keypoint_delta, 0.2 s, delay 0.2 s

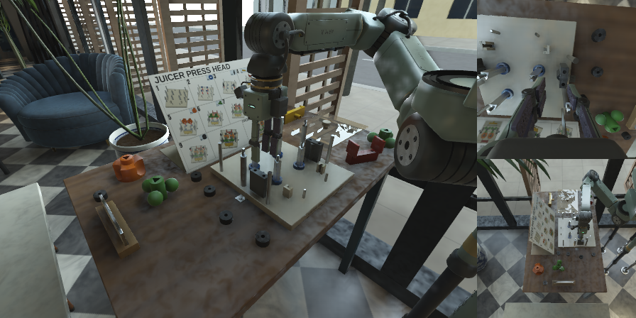R 54 285 478, 0 100 0, -71 0 -70, 39. Base. Camera 422, -1 54 84, 100 1 0

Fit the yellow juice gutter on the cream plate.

R532477588488500511514500491 B500500500
